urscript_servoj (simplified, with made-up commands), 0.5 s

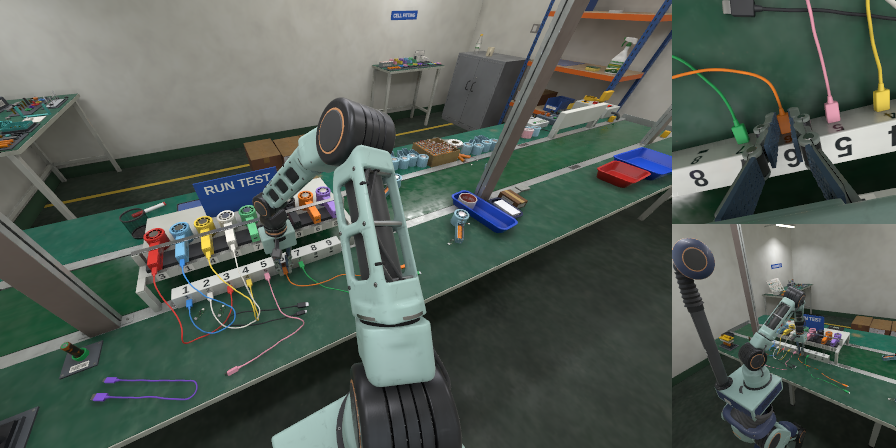R joints 19 49 31 99 -36 42 31, 542 33 42, 1 0 -100, 0 100 0, 15. Torso joints 324. Base. Camera -4 100 717, 67 -32 -67, -43 -90 0
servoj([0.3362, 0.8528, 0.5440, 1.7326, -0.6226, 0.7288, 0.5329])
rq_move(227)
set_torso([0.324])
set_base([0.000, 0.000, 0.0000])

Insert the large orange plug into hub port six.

servoj([0.3402, 0.8568, 0.5471, 1.7313, -0.6180, 0.7344, 0.5266])
rq_move(205)
set_base([0.000, 0.000, 0.0001])
